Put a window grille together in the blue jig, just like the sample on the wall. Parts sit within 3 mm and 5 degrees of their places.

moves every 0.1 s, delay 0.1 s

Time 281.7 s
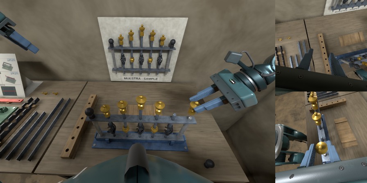C543 R546566306429571502503500600032e635535250 L406537344518591538590501456044e373521260 E500543

R474500500
R472500501500500500500
R477505500
R485507500
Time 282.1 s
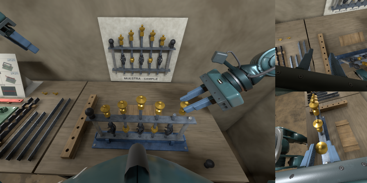C543 R535566306429571502502500600032e632532259 L406537344518591538590501456044e373521260 E500543

R493505500
R498502500
hold
hold
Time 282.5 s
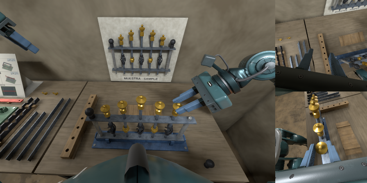C543 R533568306429571502502500600032e632532261 L406537344518591538590501456044e373521260 E500543

hold
R500501500
R500503500
R500505500
R500504500
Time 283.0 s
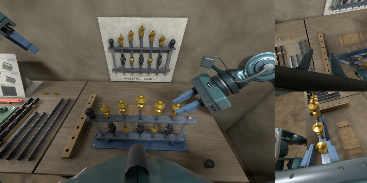C543 R532570306429571502502500600032e632533261 L406537344518591538590501456044e373521260 E500543

R500504500
R500504500
R500505500
R501505500
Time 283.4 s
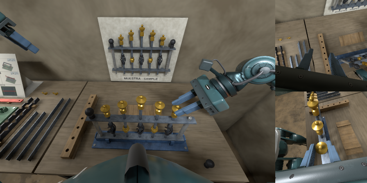C543 R532572306429571502502500600032e632533261 L406537344518591538590501456044e373521260 E500543

R501505500
R500504500
R500504500
R500504499
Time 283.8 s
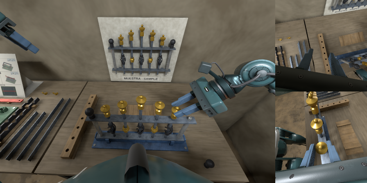C543 R533573306429570502502500600032e632534261 L406537344518591538590501456044e373521260 E500543

R500500500
hold
hold
hold
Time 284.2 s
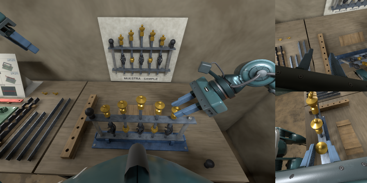C543 R533573306429571502502500600032e632534261 L406537344518591538590501456044e373521260 E500543

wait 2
R500500500500500500510
R500500499500500500509
hold
R500500500
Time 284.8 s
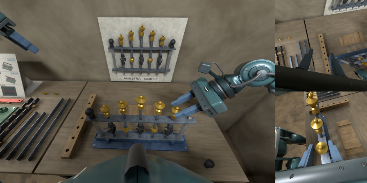C543 R533573306429571502502500600041e632534261 L406537344518591538590501456044e373521260 E500543

R502499500
R508493500
R516486499
R527480498500499499500
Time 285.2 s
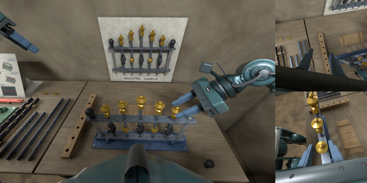C543 R535571306429571502502500600041e633534258 L406537344518591538590501456044e373521260 E500543

R535481494500497499500
R541497487501493497500
R542517481501490494500
R537535481501488493500
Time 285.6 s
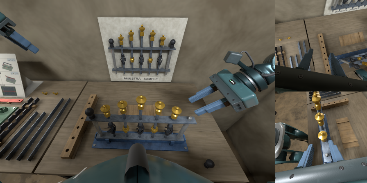C543 R550568302432573498496499600041e636536245 L406537344518591538590501456044e373521260 E500543

R532545483501488493500
R529550484501488494500
R529550485501489493500
R529549485502489493500
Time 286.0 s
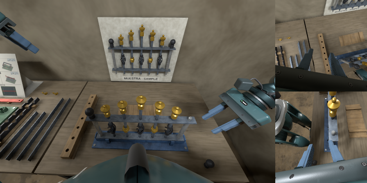C543 R564586295440579488479498598041e636538238 L406537344518591538590501456044e373521260 E500543

R529548485502488493500
R530548485501488493500
R529547485501489493500
R526542487501490494500
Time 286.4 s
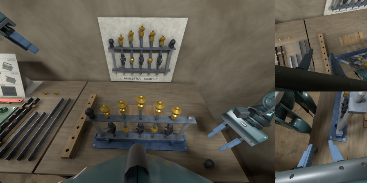C543 R576607289451585481462499593041e636539236 L406537344518591538590501456044e373521260 E500543

R522535489502492495500
R516526493501494496500
R510517495501496497500
R505508498
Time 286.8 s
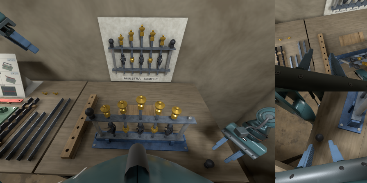C543 R584620285458588477453500588041e636539237 L406537344518591538590501456044e373521260 E500543

hold
hold
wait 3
R499500501
hold
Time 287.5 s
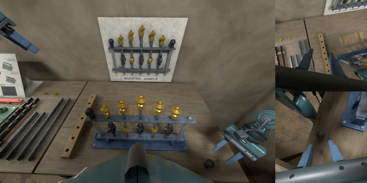C543 R585621284459588477452500588041e636539237 L406537344518591538590501456044e373521260 E500543

hold
hold
R495504497500500500509
R490509494
R486514491
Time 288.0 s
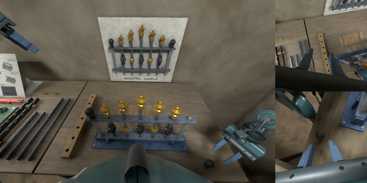C543 R583622284459588478452500588045e636539238 L406537344518591538590501456044e373521260 E500543

R485516491
R488515493
R491514494
R493512496
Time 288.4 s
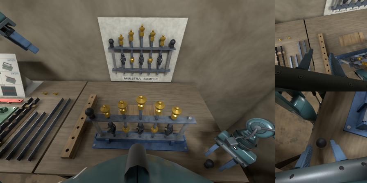C543 R578629281459588477452500588050e636541241 L406537344518591538590501456044e373521260 E500543

R494510497
R497506498
R499503499
hold
